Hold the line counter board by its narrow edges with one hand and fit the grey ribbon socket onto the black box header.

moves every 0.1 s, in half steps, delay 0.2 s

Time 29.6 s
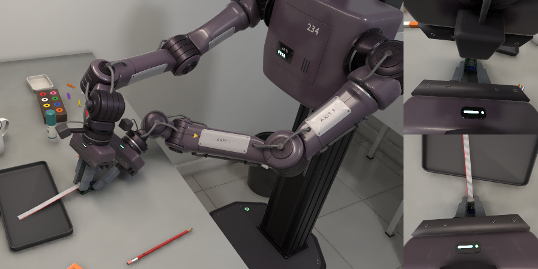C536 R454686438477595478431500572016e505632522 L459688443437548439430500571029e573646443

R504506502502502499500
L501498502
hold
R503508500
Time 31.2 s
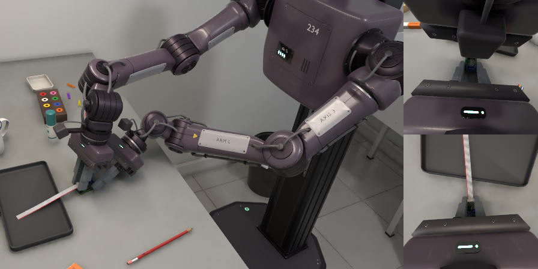C536 R454686438477595478431500573016e505632522 L459688443437548439431500572029e573646443

R503506510
R504506507
R507506505
R508508506
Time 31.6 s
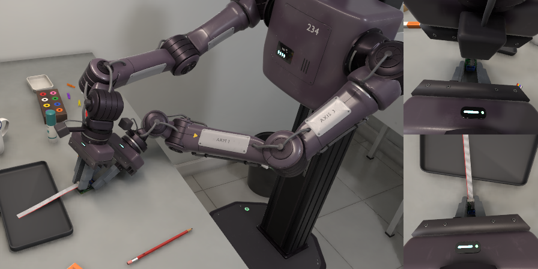C536 R454686439477595478431500573016e505632523 L459688443436548440431499572029e573646443

R510508505
R510508502
R507508502
R504508502
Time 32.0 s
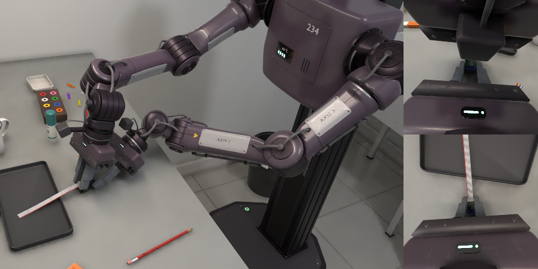C536 R454686439476595478432500573016e505633524 L459688444437548439431499572029e573646443

L502500496
hold
R504506502
hold
R507506499
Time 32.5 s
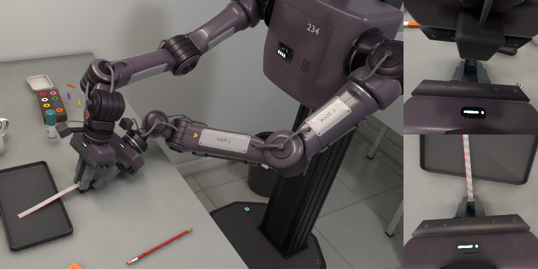C536 R454686439477595478431500573016e505633523 L459688443437548439430499572029e573646443

R507508496
R508508493
R509506495
R508506493
R508508493
